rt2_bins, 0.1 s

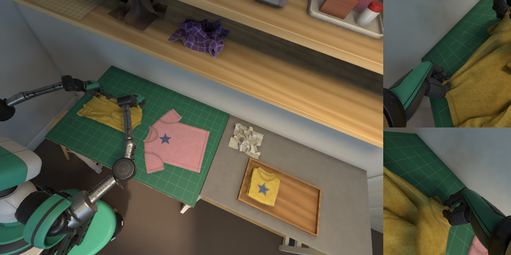R 766 -133 36, 1 0 -100, 98 20 1, 0, tips 17 46 121, 22 61 125, 4 59 124, -13 55 122, -28 57 109. L 733 109 24, 1 -1 -100, -99 12 -1, 0, tips 17 -46 120, 20 -61 125, 4 -62 124, -12 -57 122, -28 -59 109. Base. Camera 249 -604 1007, 48 10 -87, 40 -91 12

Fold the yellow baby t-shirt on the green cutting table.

0 125 128 131 127 127 127 255 128 128 128 128 128 128 128 128 128 128 128 128 128 128 128 128 128 129 128 128 128 255 128 128 128 128 129 128 128 128 128 128 128 128 128 128 128 128 128 128
